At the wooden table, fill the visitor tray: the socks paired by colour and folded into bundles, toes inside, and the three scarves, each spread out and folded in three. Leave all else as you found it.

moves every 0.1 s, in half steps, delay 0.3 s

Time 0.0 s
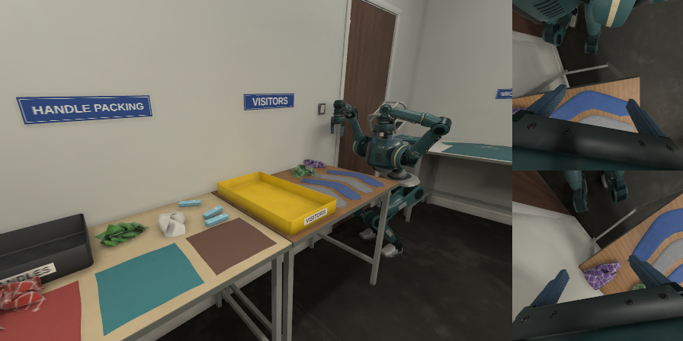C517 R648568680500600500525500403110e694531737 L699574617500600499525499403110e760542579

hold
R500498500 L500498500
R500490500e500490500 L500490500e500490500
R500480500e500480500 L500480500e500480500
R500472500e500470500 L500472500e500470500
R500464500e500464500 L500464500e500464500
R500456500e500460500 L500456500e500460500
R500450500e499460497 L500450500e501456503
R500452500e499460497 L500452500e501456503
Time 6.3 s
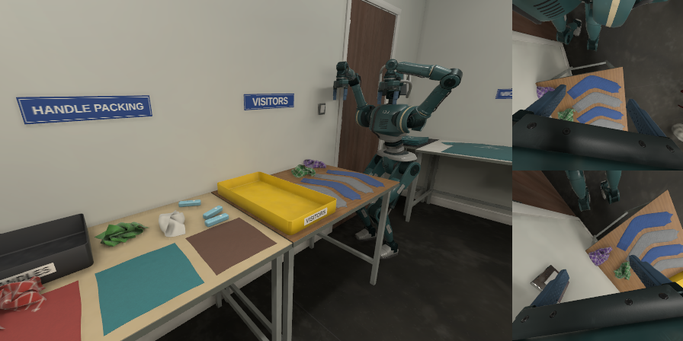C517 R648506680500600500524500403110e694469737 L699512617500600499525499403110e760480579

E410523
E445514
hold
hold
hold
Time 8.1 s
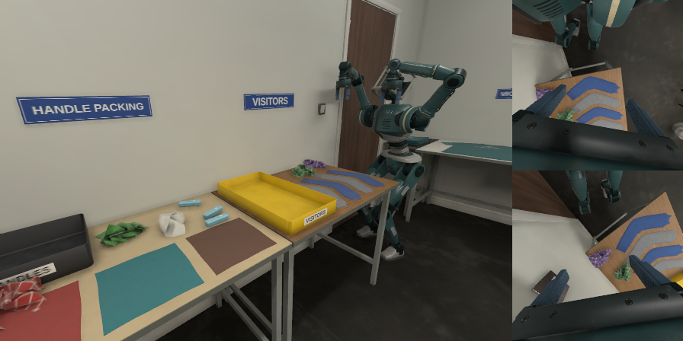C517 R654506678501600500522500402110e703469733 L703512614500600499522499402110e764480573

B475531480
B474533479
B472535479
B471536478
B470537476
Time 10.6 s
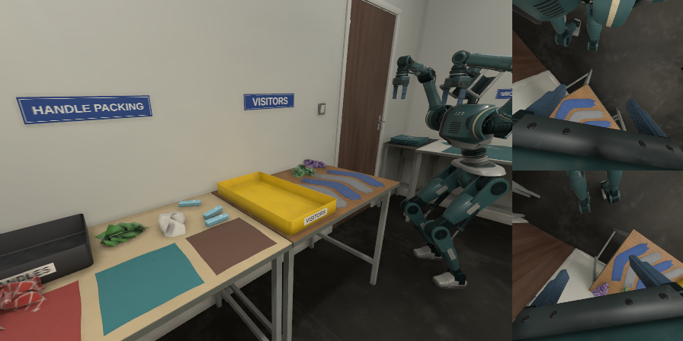C517 R729506638500600500487500401110e793469674 L753512561500600499487499401110e795480502

B498507494
B497510491
B496514489
B496517486
B495519484
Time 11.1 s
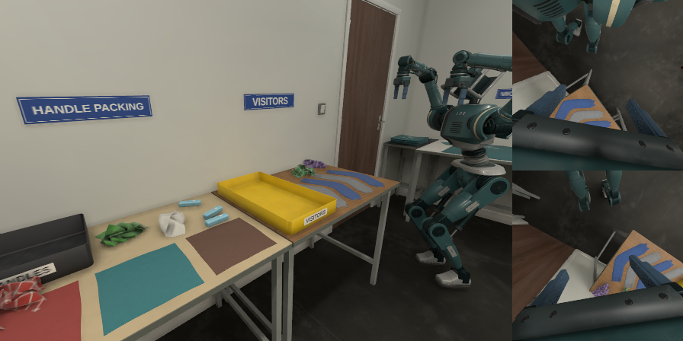C517 R730506637500600500485500401110e794469671 L752512559500600499485499401110e794480500

B494521482
B494524479
B494527477
B493529476
B492531474
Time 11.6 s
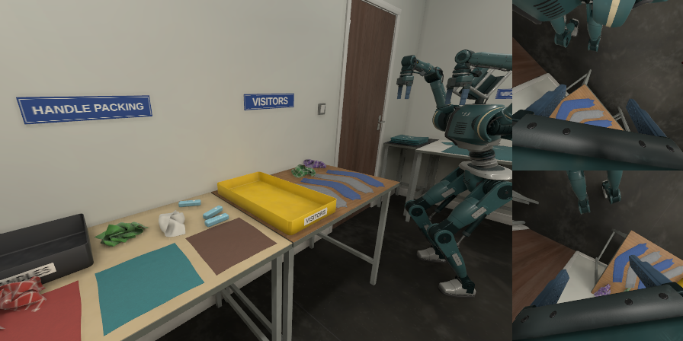C517 R734506632500600500478500402110e800469662 L751512553500600499478499402110e788480491

B492532472
B492534471
B492536470
B492537468
B491538468
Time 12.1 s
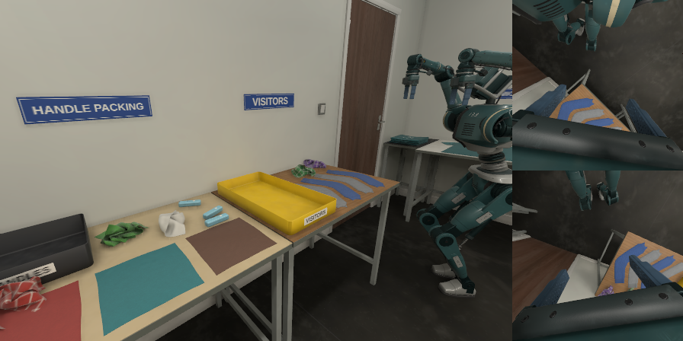C517 R738506625500600500469500405110e807469647 L748512544500600499470499405110e778480478

B491538467
B491539467
B491539467
B491539467
B491539467
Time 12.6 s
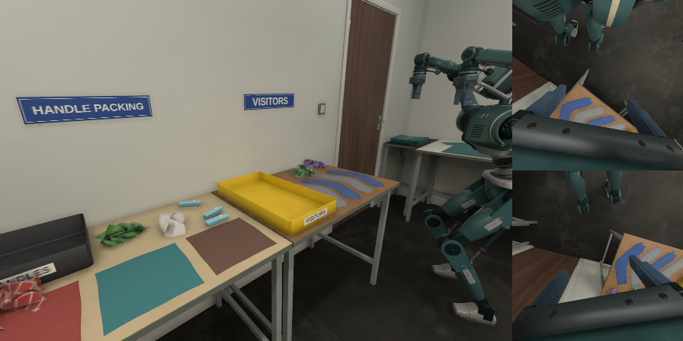C517 R742506614500600500458500409110e814469628 L742512534500600499458499409110e764480464

B491538467
B491537468
B491536469
B491535470
B492534472
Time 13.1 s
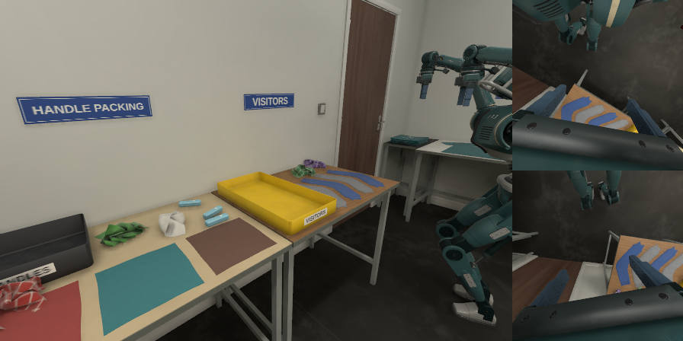C517 R745506602500600500446500416110e818469608 L734512522499600499446499416110e748480452

B493532473
B493530475
B493527476
B494525478
B494523480
